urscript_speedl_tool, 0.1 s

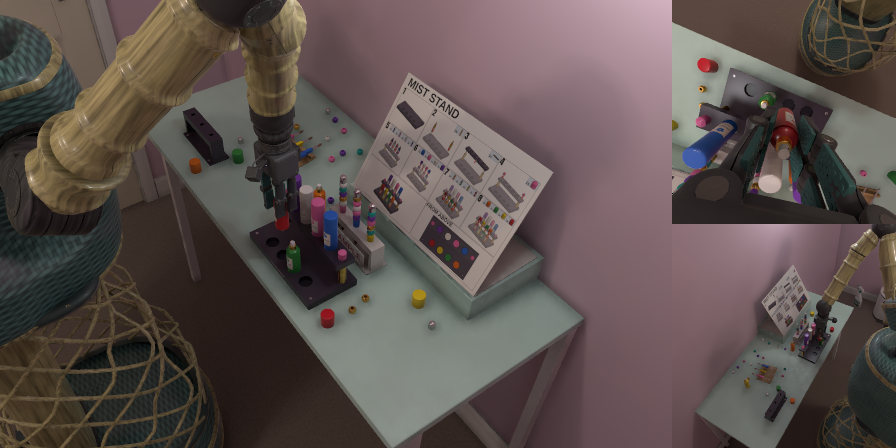R -118 927 985, 1 100 -2, -64 2 77, 27. Base. Camera 1901, 0 71 70, 100 0 0

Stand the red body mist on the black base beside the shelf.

speedl(in_tool([-0.035, 0.142, 0.120, 0.01, 0.00, -1.06]), a=5)
rq_move(255)
set_base([0.000, 0.000, 0.00])
